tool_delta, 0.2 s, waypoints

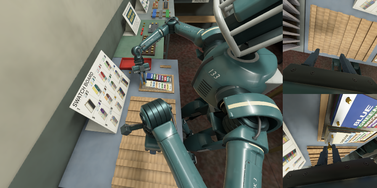R -17 653 610, 18 81 -55, 95 0 31, 15. L 21 484 151, 1 100 0, 13 0 99, 66. Base. Camera 1515, -4 79 61, 100 5 0

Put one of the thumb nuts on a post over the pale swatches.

R503500504501500501485 L500500500500500500500 B500500500
